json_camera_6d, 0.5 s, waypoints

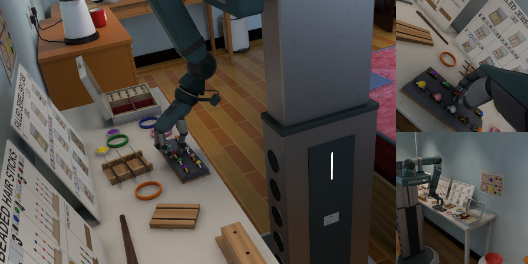R -61 51 1146, 14 87 47, -92 29 -28, 8, tips 15 36 124, 23 60 125, 7 59 125. Base. Camera 615, -14 -87 -47
{"arm": {"position": [-0.061, 0.051, 1.146], "rotation": [0.379, 0.396, -0.836, -0.915, 0.294, -0.276], "gripper": 0.008, "thumb": [0.015, 0.036, 0.124], "index": [0.023, 0.060, 0.125], "middle": [0.007, 0.059, 0.125]}, "base": [0.000, 0.000, 0.000]}

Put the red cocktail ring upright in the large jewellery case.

{"arm": {"position": [-0.062, 0.044, 1.142], "rotation": [0.380, 0.393, -0.837, -0.915, 0.295, -0.277], "gripper": 0.005, "thumb": [0.015, 0.039, 0.123], "index": [0.023, 0.059, 0.125], "middle": [0.006, 0.057, 0.124]}, "base": [0.000, 0.000, 0.000]}
